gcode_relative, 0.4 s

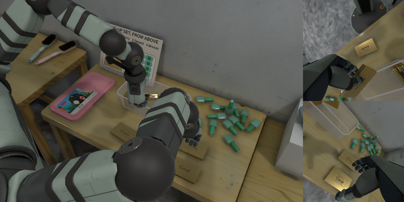R 504 -194 119, -28 -7 -96, 90 32 -29, 72, tips 13 -3 104, 18 82 105, 3 81 105, -11 82 102. L 483 24 163, 50 41 -76, 49 60 64, 7, tips 14 -28 105, 18 -48 106, 3 -48 105, -11 -47 102. Base. Camera 180 -550 795, 37 60 -71, 85 -53 -1

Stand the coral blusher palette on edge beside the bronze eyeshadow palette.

T1 G91 G1 X6.8 Y-18.9 Z-17.9 A2.2 B-9.4 C4.3 S72.7
T2 G91 G1 X15.2 Y18.7 Z-2.0 A-3.0 B3.1 C15.3 S0.0
